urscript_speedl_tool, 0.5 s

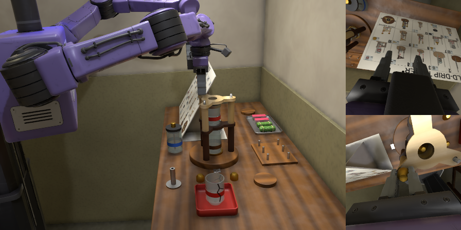R 82 301 1015, 0 100 0, -12 0 -99, 23. L 56 228 1232, 0 100 0, 2 0 100, 50. Camera 541, -2 36 93, 100 7 0

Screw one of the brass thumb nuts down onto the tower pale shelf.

speedl(in_tool([0.000, 0.000, 0.001, 0.00, 0.00, 2.20]), a=5) # right
rq_move(213) # right
speedl(in_tool([0.000, 0.000, 0.000, 0.00, 0.00, 0.00]), a=5) # left
rq_move(120) # left
